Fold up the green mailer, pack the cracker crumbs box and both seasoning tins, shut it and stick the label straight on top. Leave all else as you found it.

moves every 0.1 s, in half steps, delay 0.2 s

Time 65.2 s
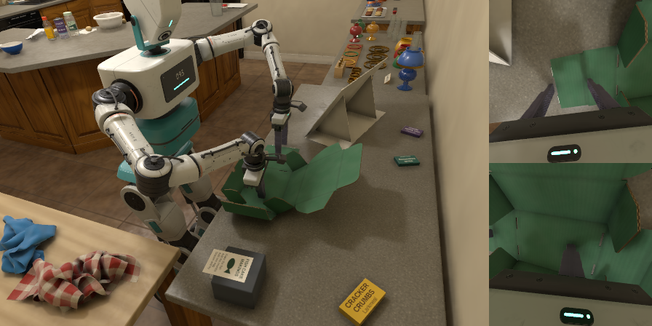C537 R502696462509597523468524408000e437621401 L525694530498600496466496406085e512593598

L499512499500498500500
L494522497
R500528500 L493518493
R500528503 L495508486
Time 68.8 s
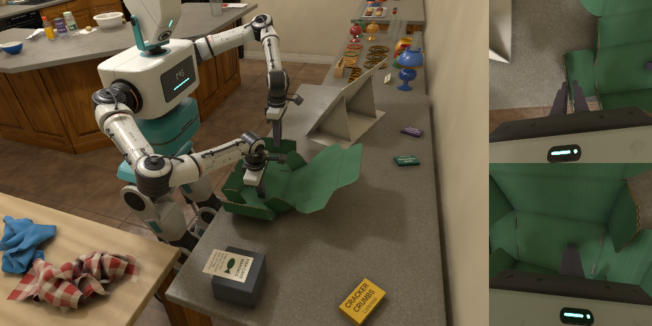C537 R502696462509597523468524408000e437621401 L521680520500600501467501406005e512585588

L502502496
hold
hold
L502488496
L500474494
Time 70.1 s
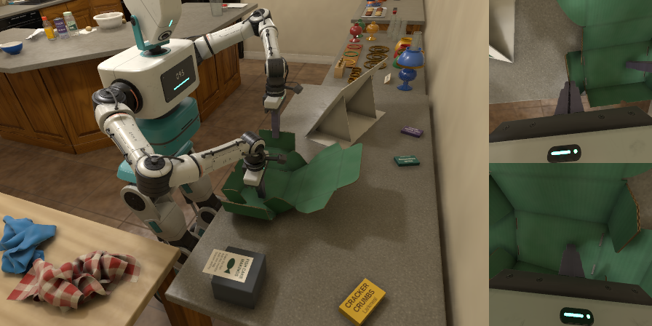C537 R502696462509597523468524408000e437621401 L518666512500600499467499406002e511579583

L491482470e497488470
L500492492
L511504523
R499522499 L518512546
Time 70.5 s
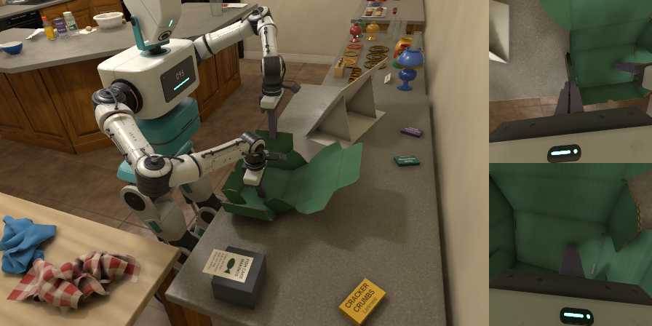C537 R502695462509597523468524408000e437620401 L515662505500600501467501406002e511576577

R499480499 L520522550
R497430497 L517524542
R499394493501496499500 L508518523
R495396486499488499523e493452487 L501512507
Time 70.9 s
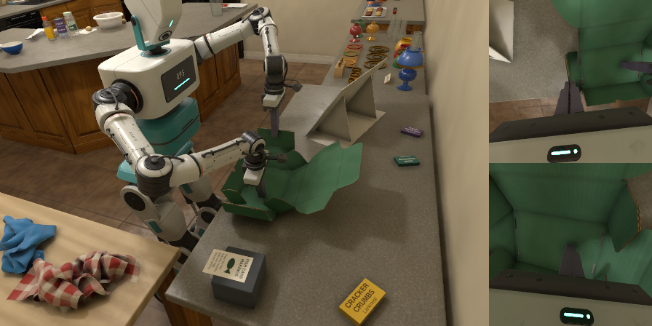C537 R502694462508597522468524408000e437620401 L518665512500600499467499406002e511578585

R495432480496468496500e499460493
R496468479492446491540 Le499496496
R495484477492434488540
R494486476492432488540
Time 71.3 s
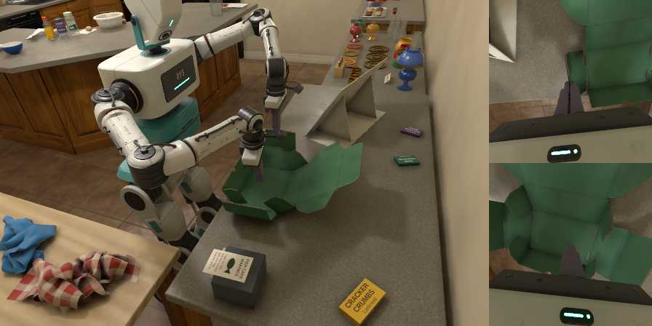C537 R501674459508597522480523405000e436610399 L519668515500600500467500406002e511580587

R492490471490434490524
R494490470490434490526
R493490469491434487500
R493490469491434487521
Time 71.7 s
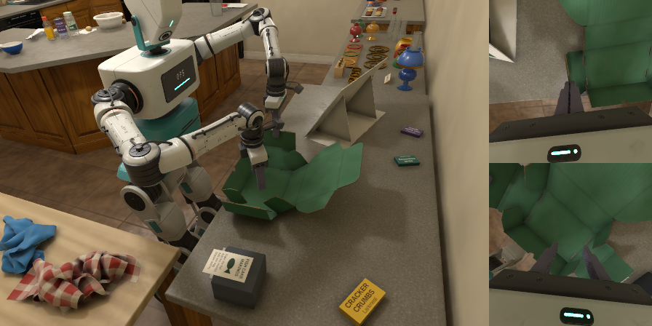C537 R500671453506598519530517406064e435609398 L519667515500600500467500406002e511579587

R493490469490432490500
R494490470490432490521e488490493
R492490471492434488500e482486490
R492492471492438488500
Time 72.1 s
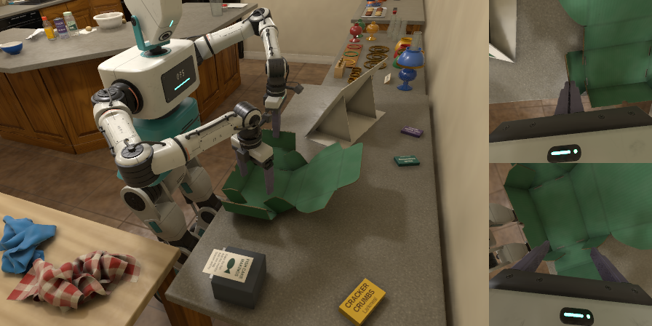C537 R498668446506599515573506432105e432608396 L519667515500600500467500406002e511579587

R496496481495462494500
hold
R501500501500498500500
hold
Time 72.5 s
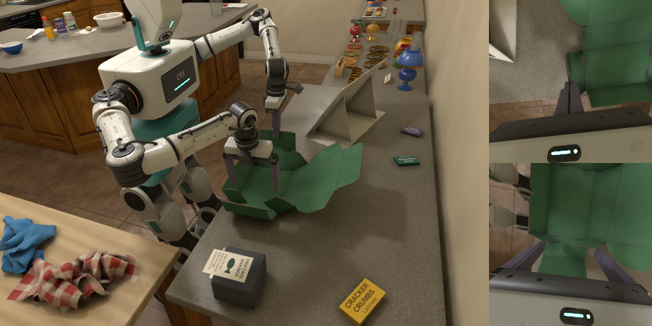C537 R497666441507599512595497468126e428606394 L519667515500600500467500406002e511579587

hold
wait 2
R499500501
R497500503 L499500501
hold
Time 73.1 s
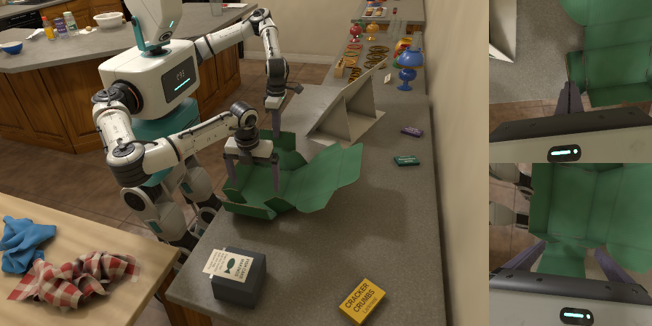C537 R497666441507599512595497469126e428606394 L519668515500600500467500406002e511579587

hold
hold
R501524501
R503544503500502500500
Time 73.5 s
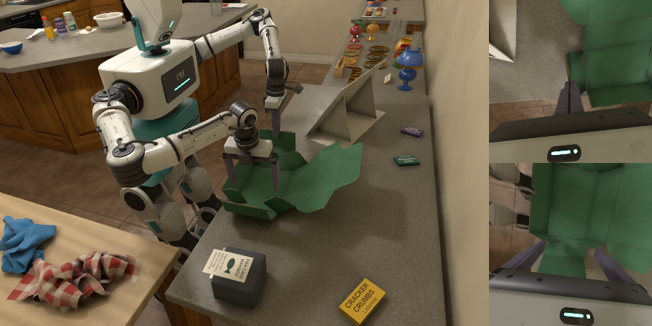C537 R497666441507599512595497469126e428606394 L519668515500600500467500406002e511579587

R503542503
R501528501
R500516500
R497514500
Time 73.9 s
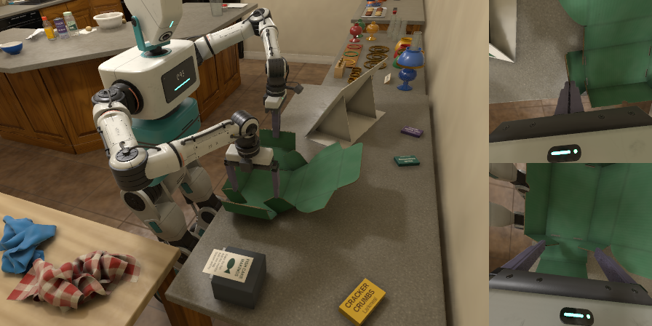C537 R497674442507599512595497468126e428609394 L519668515500600500467500406002e511579587

R497514503500500500500
R496514504499500499490
R494514508 L499496496
R493516510499500499473 L497490491
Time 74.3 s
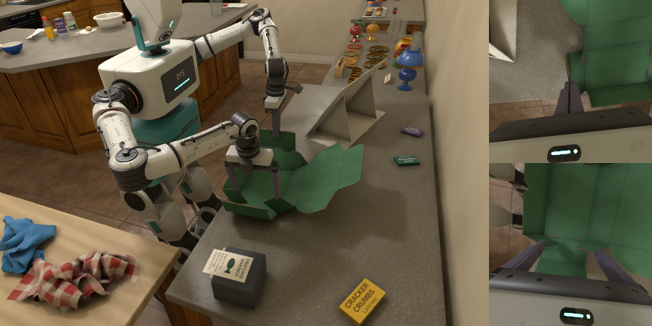C537 R498674442509599512595496468126e428609394 L519668515500600500467500406002e511579587

R493520510499500496500 L496488487
R493522510499500496460 L496488484
R493522507 L496490484
R496520507501500499481 L496492487
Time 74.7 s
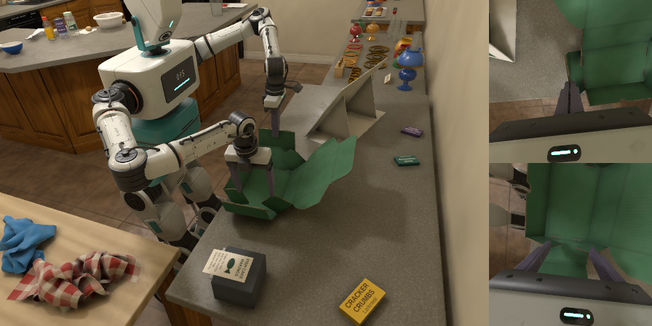C537 R497675443511599511595493468088e428609394 L518666513500600500467500405002e511579586

R493524510500500500500 L497494491
R494518511499500499483
R493518510500500500500
R496516507503502503485
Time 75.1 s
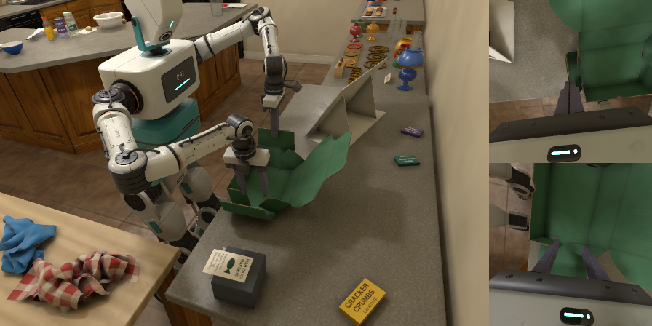C537 R496677445511599511594493468049e427611394 L518664511500600500466500406002e511578584

R494520508504502510500
R497518508504500513486
R494518505502500511500
R497514503
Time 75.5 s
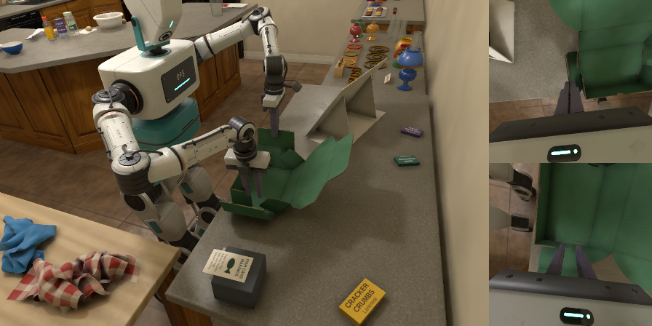C537 R496680446507599512594498467012e430612395 L518664511500600500466500406002e511578584

R496516501
R496518501
hold
hold
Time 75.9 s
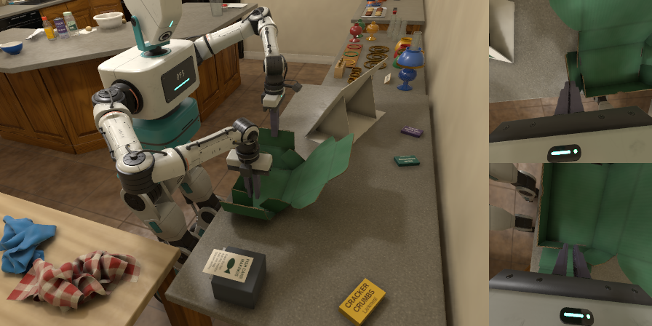C537 R496681446505599513594500467013e430613395 L518664511500600500466500406002e511578584

R497486500 L504506507
R497460500500500500532 L507512516
R501456501 L508516520
R500468500500500500540e501478499 L505514517
R500474500500500500540 L504510510
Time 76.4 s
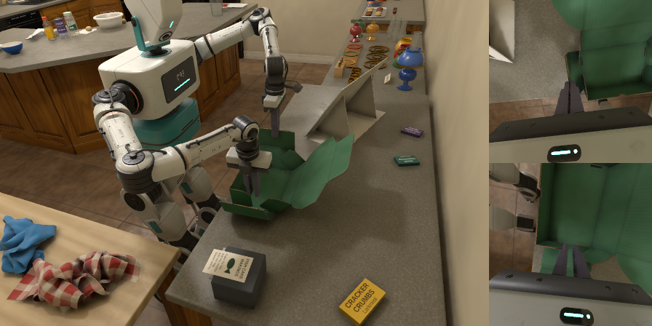C537 R495677446504599513594500467013e430611395 L518665513500600500467500406002e511579585

R500476500500500500540
R500478500500500500540
R500480500500500500528
R500488500
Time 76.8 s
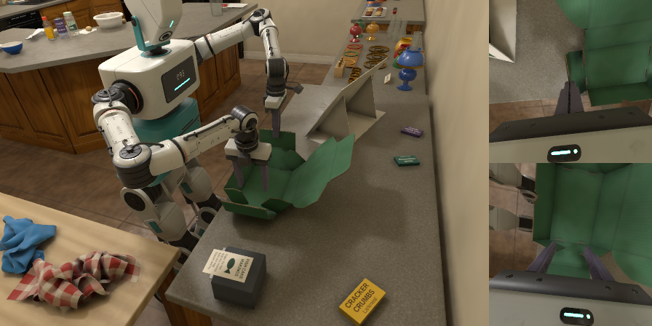C537 R495671447505599513594500467082e431608395 L519668515500600500467500406002e511580587

R500496500
hold
hold
R506500480499506496494
R511500465497512491500
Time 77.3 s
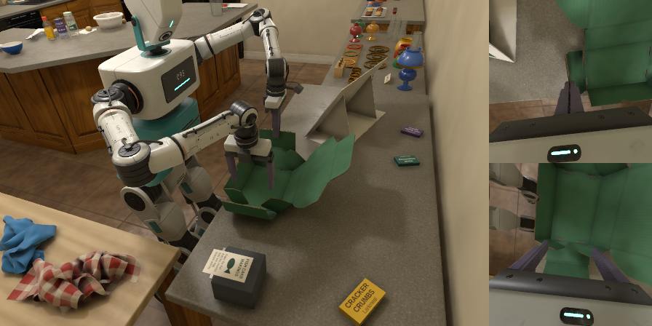C537 R495668447505599513594500467110e431607395 L519668515500600500467500406002e511580587

R508500473497510494500
hold
hold
R501500501500500500500
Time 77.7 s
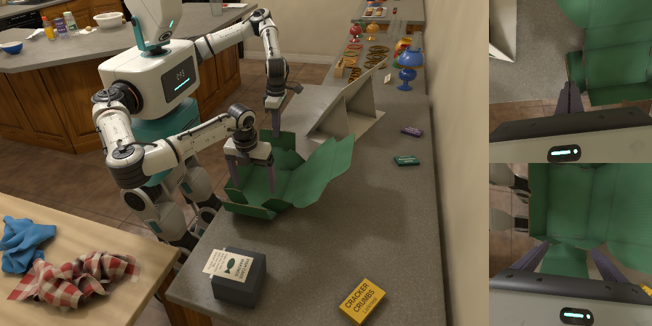C537 R497668442509599511592496462104e428607393 L519667515500600500467500406002e511580587

R500500500
hold
hold
R500518500
R500536500
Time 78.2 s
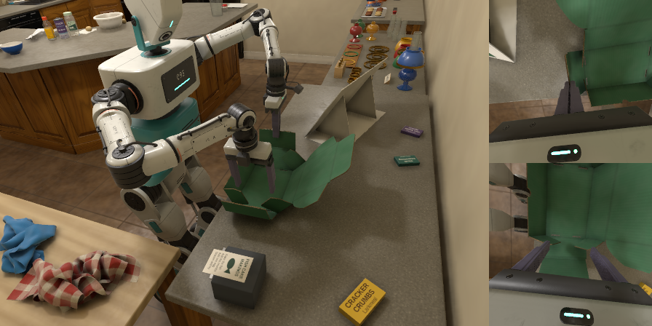C537 R497668442509599511592496461104e428607394 L519668515500600500467500406002e511580587

R500536500
R500526500
R500516500
R499512501
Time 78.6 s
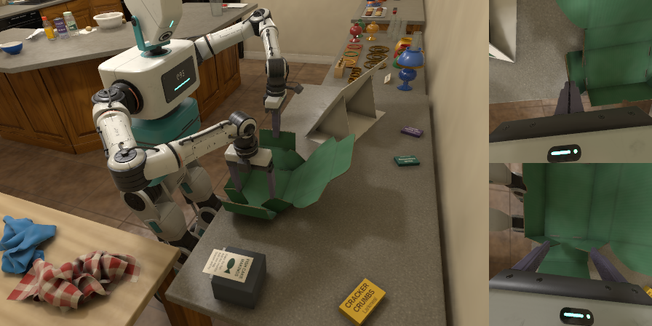C537 R497674442509599511592496461104e428609394 L519668515500600500467500406002e511580587

R497514503
R497514506500500500492
R494516508 L499496496
R494516511500500500478 L496490490
